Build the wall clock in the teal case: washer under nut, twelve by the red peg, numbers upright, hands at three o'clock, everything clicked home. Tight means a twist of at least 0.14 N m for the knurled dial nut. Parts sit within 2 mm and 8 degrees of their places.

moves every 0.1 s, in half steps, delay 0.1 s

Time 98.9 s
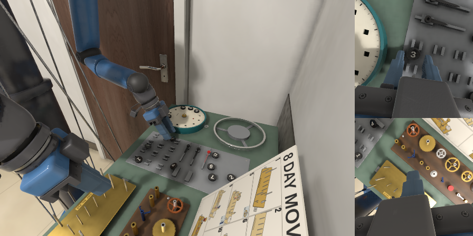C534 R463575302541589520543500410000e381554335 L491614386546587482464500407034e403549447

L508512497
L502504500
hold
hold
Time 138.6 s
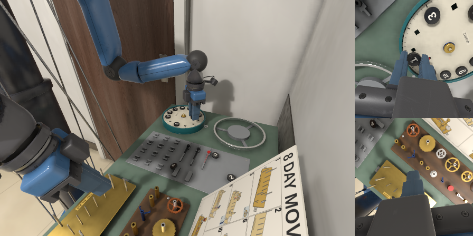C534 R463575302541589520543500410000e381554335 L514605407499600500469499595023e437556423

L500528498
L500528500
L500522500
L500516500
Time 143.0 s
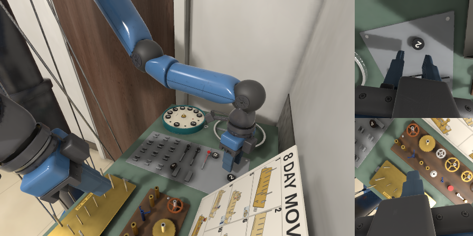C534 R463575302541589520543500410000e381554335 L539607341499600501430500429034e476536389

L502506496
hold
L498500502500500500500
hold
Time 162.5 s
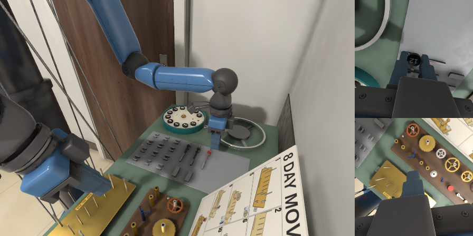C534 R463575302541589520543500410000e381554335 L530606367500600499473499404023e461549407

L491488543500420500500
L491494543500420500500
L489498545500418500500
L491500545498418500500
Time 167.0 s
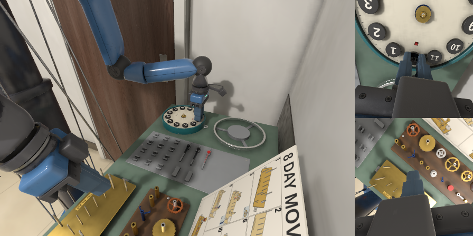C534 R463575302541589520543500410000e381554335 L520612413501600500544500590012e441556423

hold
hold
L500496500
L498466498500504502511
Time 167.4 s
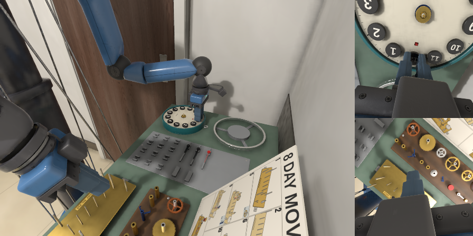C534 R463575302541589520543500410000e381554335 L520612413500600500544500590012e442556423

L497458480500526500500
L487470461500552500500
L478484447500568500500
L475492438498574500500
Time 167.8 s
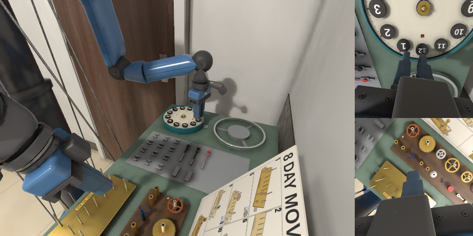C534 R464575302541589519543500410000e381554335 L519605407500600500567500575022e441556422

L479498433498576500500
L481500433500576500500
L479500431500576500500
L477500433498576500500
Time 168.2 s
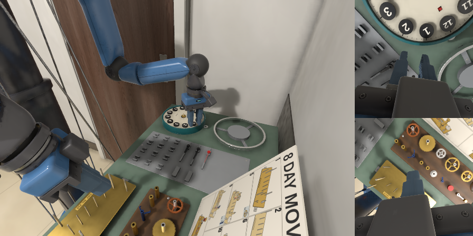C534 R463575302541589520543500410000e381554335 L513605392500600501597500524023e440556421

L477506435498576500500
L479514437498572500500
L483522453498558500500
L490526471500540500500
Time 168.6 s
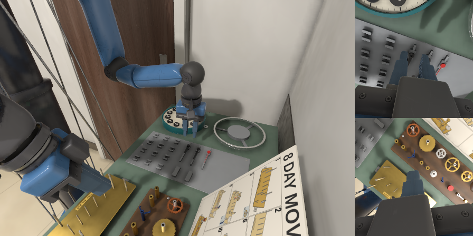C534 R463575302541589520543500410000e381554335 L509607378500600500595500469023e440556419

L495520486500520502500
L500506496
hold
hold
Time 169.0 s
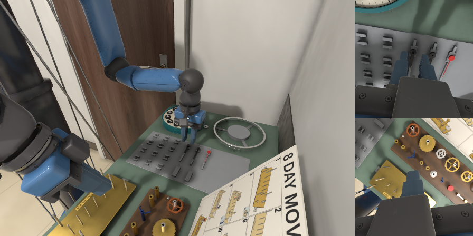C534 R464575302541589520543500410000e381554335 L508610375499600500590501456023e441556418

L498522500500498498500
L498542500500496498500
L498532502
L500514502
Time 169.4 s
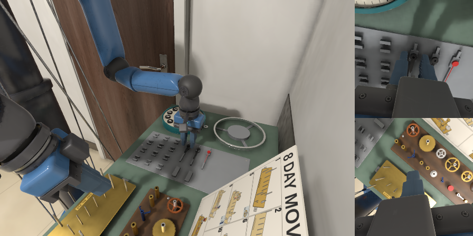C534 R463575302541589520543500410000e381554335 L507616375500600500591500458023e440556418

hold
hold
L500500500500500500476
hold
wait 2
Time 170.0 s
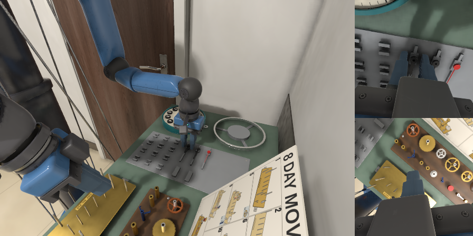C534 R463575302541589520543500410000e381554335 L507617376500600500591500458023e440556418

hold
hold
hold
hold
L500480500
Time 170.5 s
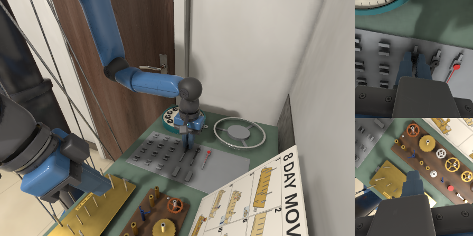C534 R463575302541589520543500410000e381554335 L507617376500600500591500458011e440556418

L500458502
L497444520
L495440544
L495456571
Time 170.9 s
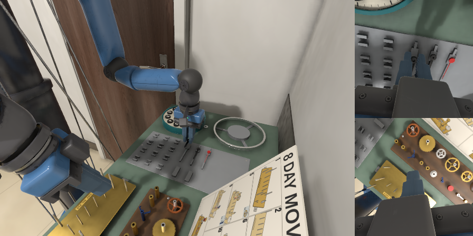C534 R463575302541589520543500410000e381554335 L507609377500600500591500458011e439556419

L493478593500502502500
L491492603
L491500603
L493502603502502500500
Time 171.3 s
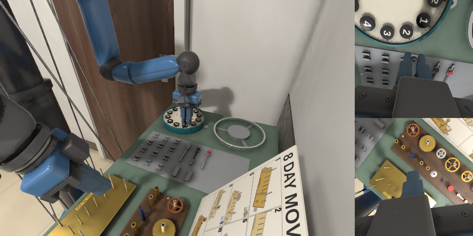C534 R463575302541589520543500410000e381554335 L506602396500600499590500457011e432557424

L493504599
L494506581
L494508561
L498504532
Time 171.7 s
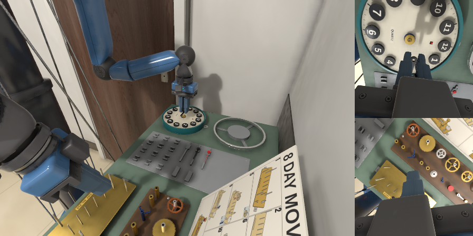C534 R463575302541589520543500410000e381554335 L504603417500600499590500456011e426557425

hold
L500500500
hold
L500502500
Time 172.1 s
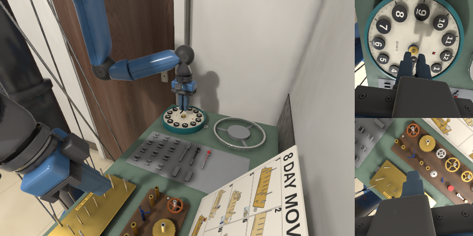C534 R463575302541589520543500410000e381554335 L504603421500600500590500456011e425557425

L500514500
L500526500
L498528498
L498522498
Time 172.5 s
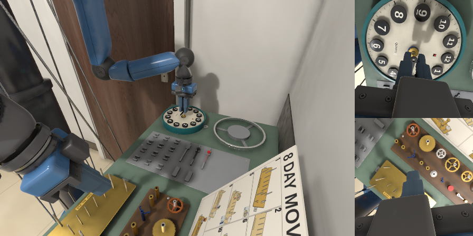C534 R463575302541589520543500410000e381554335 L504607421500600500590500456011e425557425

L500516500
L500510500
L500508500
L500508500
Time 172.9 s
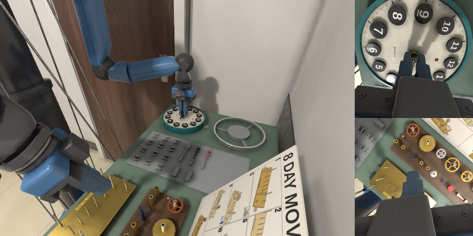C534 R463575302541589520543500410000e381554335 L504610421500600500590500456011e425557425

L500508500
L500512500
L500512500500500500500
hold
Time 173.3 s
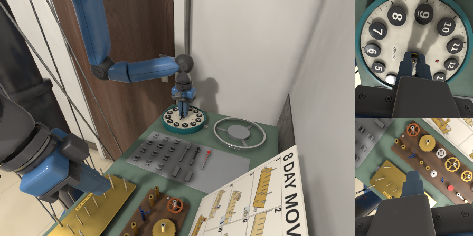C534 R463575302541589520543500410000e381554335 L504611421500600500590500456011e425557425

hold
L500504500
L500500500500500500510
L500500500500500500507
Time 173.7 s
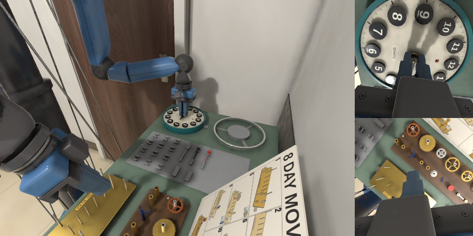C534 R463575302541589520543500410000e381554335 L504611421500600500590500456011e424557425

hold
hold
hold
hold
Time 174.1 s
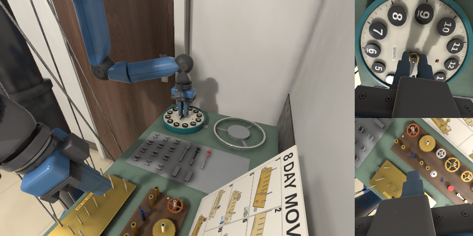C534 R463575302541589520543500410000e381554335 L504611421500600500590500456021e424557425

hold
hold
hold
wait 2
L500480500
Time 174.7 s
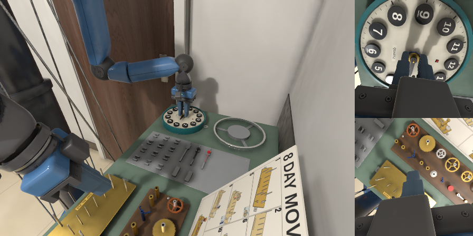C534 R463575302541589520543500410000e381554335 L504611421500600500590500456018e424557425

L502462494500500500506
L509468461
L519482426
L525492406
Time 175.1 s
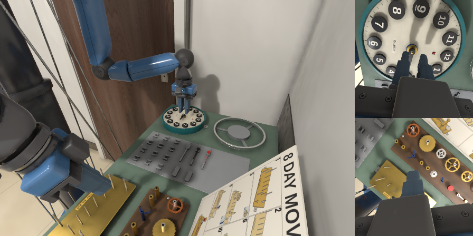C534 R463575302541589520543500410000e381554335 L505606417501600500590500456024e426557425

L527498398
L528500394
L528500394
L527502396
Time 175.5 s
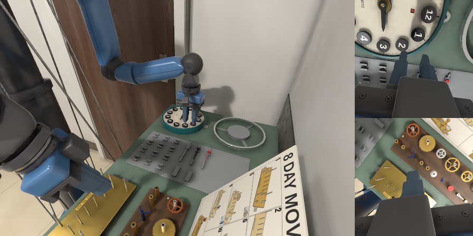C534 R463575302541589520543500410000e381554335 L511605395500600501590500456024e436556422

L525508400498498500500
L520522422
L515532451
L506522477
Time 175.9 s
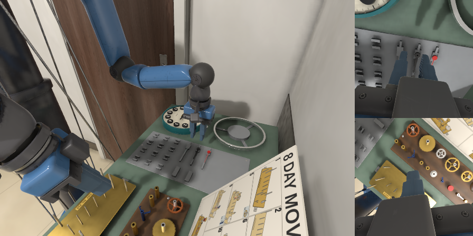C534 R463575302541589520543500410000e381554335 L516607374500600501590500457024e447554414

hold
L500500500
hold
L500504500
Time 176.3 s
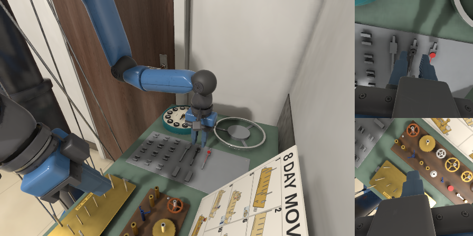C534 R463575302541589520543500410000e381554335 L517610371500600500590500457024e449554413

L500522502
L498538504
L498532502
L500516500
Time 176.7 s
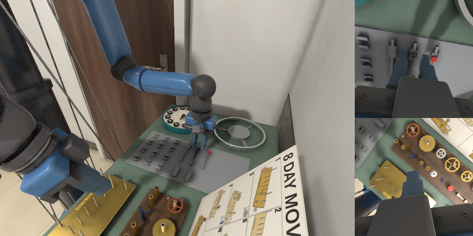C534 R463575302541589520543500410000e381554335 L517615371500600500590500457024e448554413

L500504500
hold
L500500500500498500476
hold
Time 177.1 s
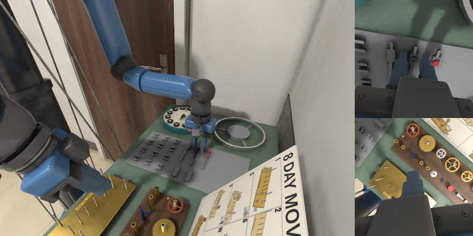C534 R463575302541589520543500410000e381554335 L517617371500600500590500457024e449554413

L500498500500500500500
hold
hold
hold
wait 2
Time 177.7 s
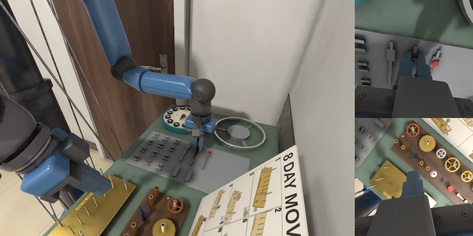C534 R463575302541589520543500410000e381554335 L517617371500600500591500458011e449554413

L500480500
L498460504500496500500
L493448521500480500500
L489446541500460500500
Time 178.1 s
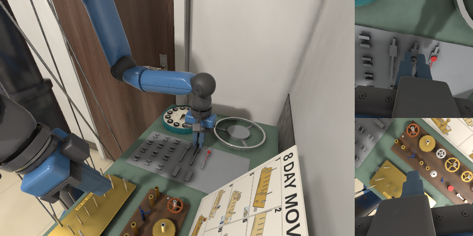C534 R463575302541589520543500410000e381554335 L516611372500600500592500461011e448554413

L485460563500440500500
L480478582500428502500
L476492590500422502500
L476498590502422500500
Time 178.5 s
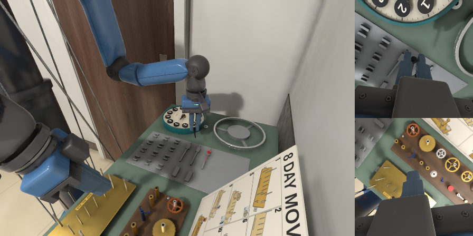C534 R463575302541589520543500410000e381554335 L513603387500600499600500508011e442556419

L476500590502422500500
L476500590502422500500
L478502588502424500500
L480504584502428500500
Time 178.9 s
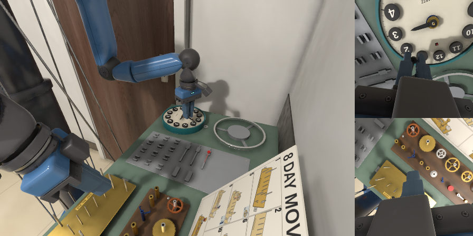C534 R463575302541589520543500410000e381554335 L507603408500600499577500564011e431557424

L483504565500440500500
L487506543500458500500
L496504522502478502500
hold
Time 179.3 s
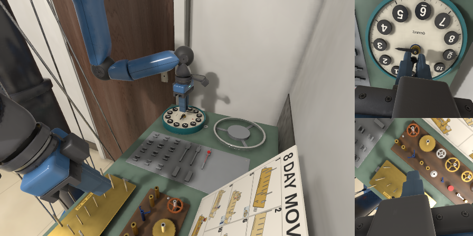C534 R463575302541589520543500410000e381554335 L504604420500600499546501589011e425557425

hold
hold
L500516500
L500530500
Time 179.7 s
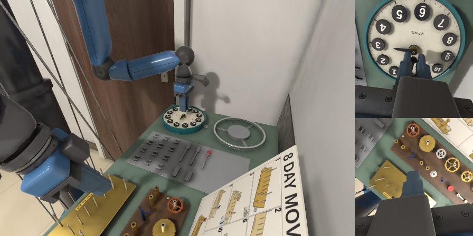C534 R463575302541589520543500410000e381554335 L504605421500600500545500589011e425557425

L498526500
L500514500500500498500
L500508500
L500508500
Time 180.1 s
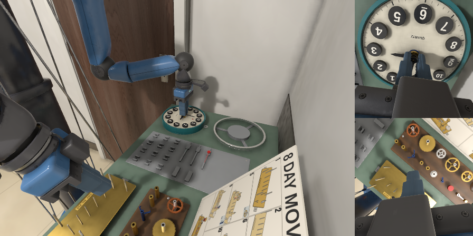C534 R463575302541589520543500410000e381554335 L504610421500600500545500589011e425557425

L500508500
L500510500
hold
hold
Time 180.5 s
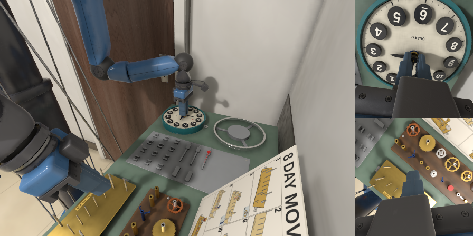C534 R463575302541589520543500410000e381554335 L504610421501600500545500589011e424556425

L500504500
L500500500500500502510
L500500500500500502507
hold
L500498500
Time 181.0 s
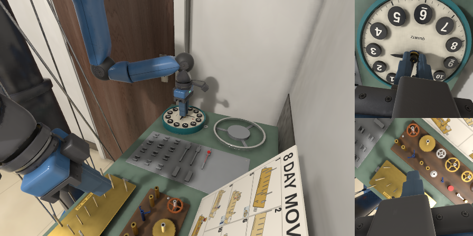C534 R464575302541589520543500410000e381554335 L504610421500600500545500589021e425557425

hold
hold
hold
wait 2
L500480500
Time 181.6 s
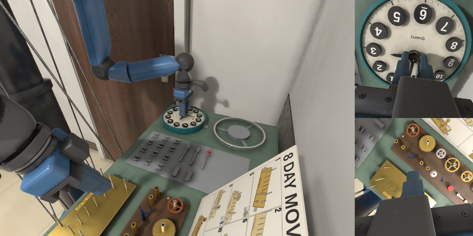C534 R463575302541589520543500410000e381554335 L504610421500600500545500589018e425557425

L502464494500506500506
L514474465500528500500
L527492432500554500500
L536498415500568500500
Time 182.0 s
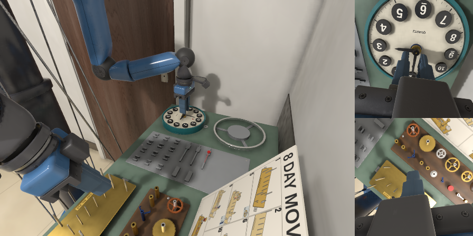C534 R463575302541589520543500410000e381554335 L505605417500600500553500585018e427557425

L538500409498574500500
L537500407498576500500
L537498407498576500500
L537498407498576500500
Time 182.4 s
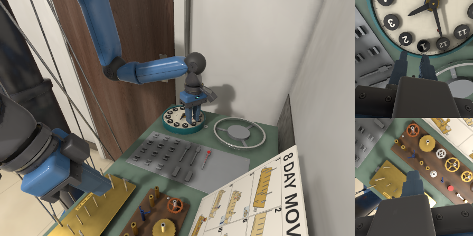C534 R464575302541589520543500410000e381554335 L514605398500600500590500544024e438556422

L537498407500574500500
L538502409500574500500
L536510413498570500500
L525522436498554500500
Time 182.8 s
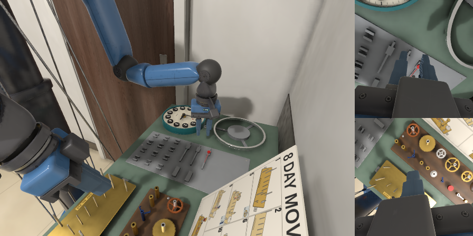C534 R463575302541589519543500410000e381554335 L522605377500600501599501486024e452553413

L515530461498536498500
L507520483498518498500
hold
hold
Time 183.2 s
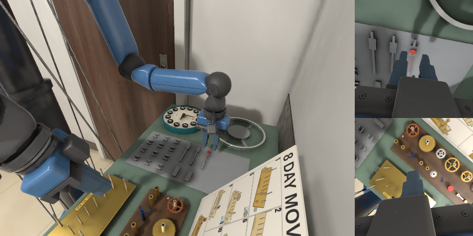C534 R464575302541589520543500410000e381554335 L526610367500600500590500457024e457551408

hold
L498522502
L498542504
L498534502
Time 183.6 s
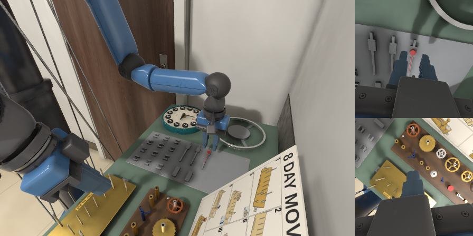C534 R463575302541589520543500410000e381554335 L526612367500600500590500457024e457551408

L500514500
L500504500
hold
hold
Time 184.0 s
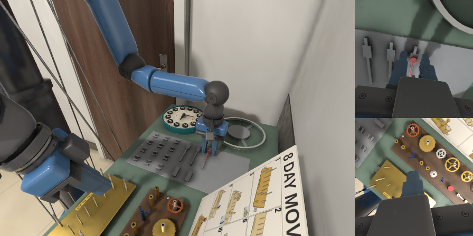C534 R463575302541589520543500410000e381554335 L526617367500600500591500458024e457551408

L498500500500500500476
hold
hold
hold
hold
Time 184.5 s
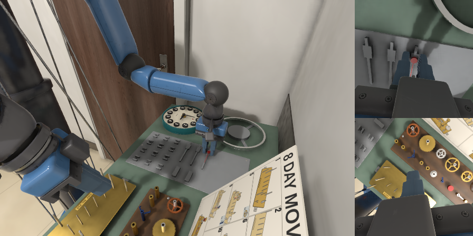C534 R463575302541589520543500410000e381554335 L525617367500600500591500458011e457551408

hold
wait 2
L500480500
L500458504500496500500
L492446523500478500500
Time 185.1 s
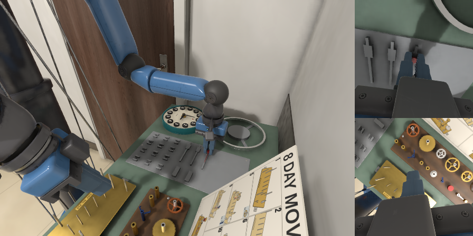C534 R463575302541589520543500410000e381554335 L526615367500600500591500458010e457551408

L481442543500458502500
L471458568500442502500
L464482587500430500500
L463494595502424500500
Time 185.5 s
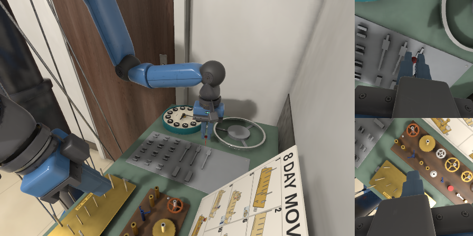C534 R463575302541589520543500410000e381554335 L522604376500600499599500485010e451554413

L461498597502424502500
L461500597500424502500
L461502595502424500500
L463502593502424500500
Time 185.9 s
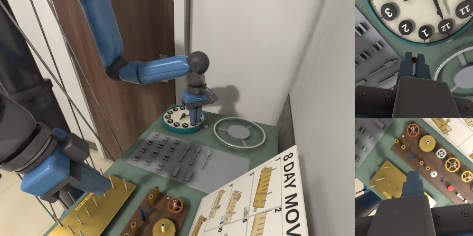C534 R463575302541589520543500410000e381554335 L513603398500600499590501543010e438556422

L462502591502426500500
L469504574502438502500
L480506554502454502500
L490506529502476500500
